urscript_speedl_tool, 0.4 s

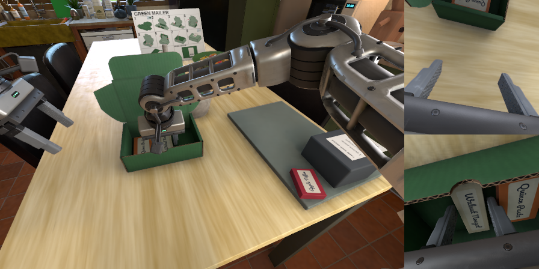R -112 372 376, -8 95 30, -96 0 -27, 46. L -333 268 298, 41 91 11, 26 0 -96, 85. Base. Head -15 42. Camera 398, 0 67 74, 100 0 0

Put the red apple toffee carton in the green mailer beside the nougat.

speedl(in_tool([-0.047, -0.039, -0.164, 0.05, 0.00, 0.14]), a=5) # right
rq_move(147) # right
speedl(in_tool([0.000, 0.000, 0.000, 0.00, 0.00, 0.00]), a=5) # left
rq_move(57) # left
set_base([0.000, 0.000, 0.000])
set_head([0.00, 0.00])
